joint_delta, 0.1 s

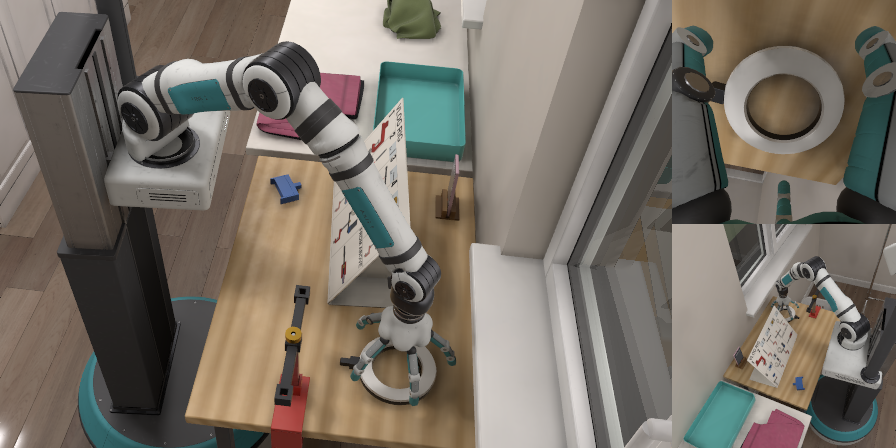R joints 32 53 87 0 40 8, 563 -315 854, 0 0 -100, 76 -65 0, 158, tips 0 -103 139, 98 -32 138, 61 83 138, -60 83 138, -98 -32 138. Torso joints 744. Base. Camera 406 -1100 2045, 1 69 -72, 100 3 4

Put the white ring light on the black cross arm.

R501520496500479499500t500500499i501500499m500501500r500500500l500500500 B500500500
